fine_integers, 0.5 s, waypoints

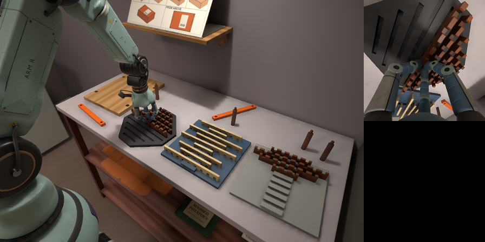R 460 86 900, 10 0 -99, 99 -10 10, 3, tips 0 -13 146, 5 4 146, -7 4 145. Camera -14 -469 1455, 61 48 -63, 60 -80 -3
45966,8600,90021,22791,20593,1216,266,0,-1324,14610,488,437,14578,-690,441,14505

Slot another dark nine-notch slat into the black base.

45578,8636,89437,22640,20510,1506,0,0,-434,14182,-512,-363,13878,259,-172,13896
